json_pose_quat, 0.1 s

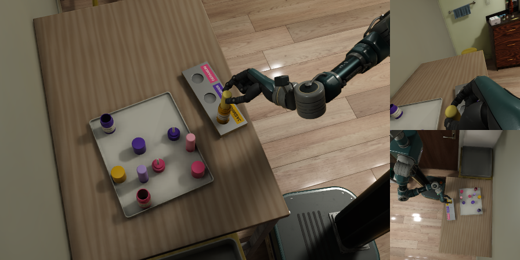R 413 -269 970, 82 0 -57, 0 -100 -1, 10, tips 16 28 124, 16 63 125, 7 45 63, -10 42 56, -22 41 51. Camera 614 297 1896, -9 -45 -89, -99 16 2
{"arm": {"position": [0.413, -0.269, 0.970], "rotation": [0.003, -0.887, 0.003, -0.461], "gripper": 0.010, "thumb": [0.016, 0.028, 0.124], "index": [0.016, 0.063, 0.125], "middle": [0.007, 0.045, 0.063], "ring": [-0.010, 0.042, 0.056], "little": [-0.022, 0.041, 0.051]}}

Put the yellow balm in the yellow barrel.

{"arm": {"position": [0.412, -0.269, 0.958], "rotation": [0.002, -0.887, 0.002, -0.461], "gripper": 0.000, "thumb": [0.018, 0.057, 0.113], "index": [0.020, 0.037, 0.115], "ring": [-0.011, 0.042, 0.056], "little": [-0.021, 0.041, 0.051]}}
